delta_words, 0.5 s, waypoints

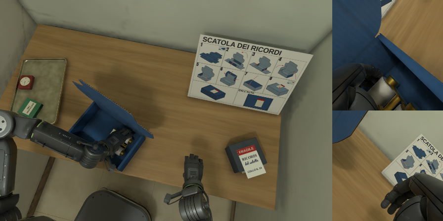R 71 856 86, 2 98 21, 9 -21 97, 26, tips 12 20 105, 18 58 105, 3 59 105, -11 59 102, -23 61 92. L -197 964 185, 0 100 0, -61 0 -79, 81, tips 13 21 97, 18 -100 98, 3 -100 99, -11 -101 96, -23 -95 80. Base. Camera 1769, -1 94 33, 100 1 0

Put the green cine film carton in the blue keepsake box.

R right 0 tipaway 0 close 1t500500500m500501499r500501499l500500500 L left 26 up 87 away 10 tipaway 3 ccw 1 tipright 6t500500500i500499499m500500500r501499500l499498498 B500500500
